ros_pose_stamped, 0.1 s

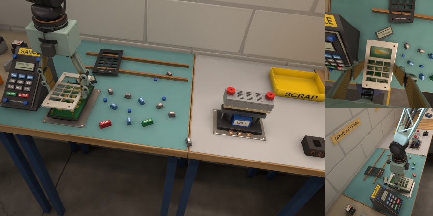R 601 -79 73, 0 0 -100, -1 -100 0, 104. Camera -35 -448 669, 71 5 -70, 13 -99 6
pose: {position: {x: 0.6014, y: -0.0793, z: 0.0734}, orientation: {x: 1.000, y: -0.003, z: -0.001, w: 0.000}}
gripper: {position: 0.1038}

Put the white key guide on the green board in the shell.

pose: {position: {x: 0.6004, y: -0.0794, z: 0.0694}, orientation: {x: 1.000, y: -0.003, z: -0.001, w: 0.000}}
gripper: {position: 0.0986}
